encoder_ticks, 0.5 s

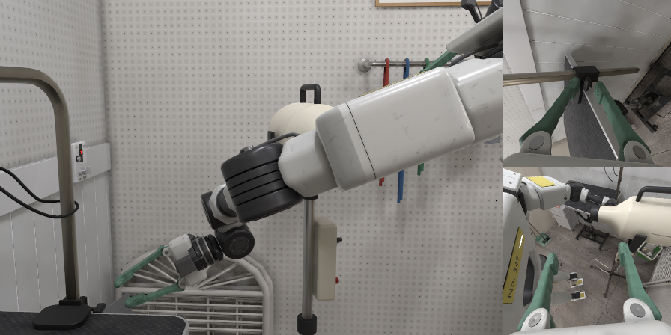R joints 121 45 -40 140 -66 26 -55, 342 -58 1365, 7 80 -60, 100 -9 0, 124. L joints 85 42 -83 73 -56 -82 -111, 689 583 916, 44 80 -41, -28 -32 -91, 32. Torso joints 492. Camera -185 997 1321, 75 -65 -15, -65 -76 0
3425,2558,1594,3637,1294,2347,1423,124,3012,2529,1109,2881,1412,1115,785,32,492

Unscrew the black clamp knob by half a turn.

3424,2558,1593,3637,1295,2347,1422,124,3047,2528,1020,2842,1484,1176,767,32,492
